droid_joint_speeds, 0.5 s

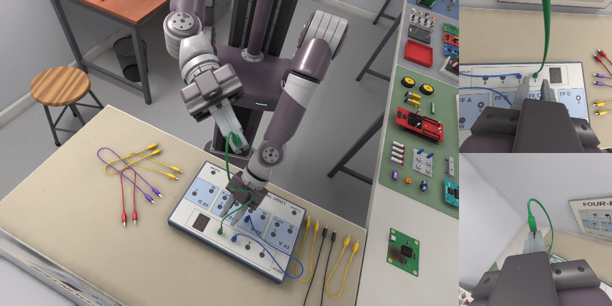R joints -9 -3 32 76 89 29 -72, 595 8 474, 75 62 -23, 50 -76 -42, 3. L joints -13 37 6 101 89 8 -101, 583 37 122, 52 -27 -81, -46 -89 0, 26. Torso joints 713. Base. Camera 841 -3 806, -56 0 -83, -18 97 12

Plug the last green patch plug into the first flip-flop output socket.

[0.00, 0.03, 0.24, -0.11, 0.22, 0.03, -0.40, 1.00, 0.09, -0.22, -0.55, 0.34, -2.09, 0.41, 2.16, 0.72, 0.000, 0.000, 0.000, 0.000]
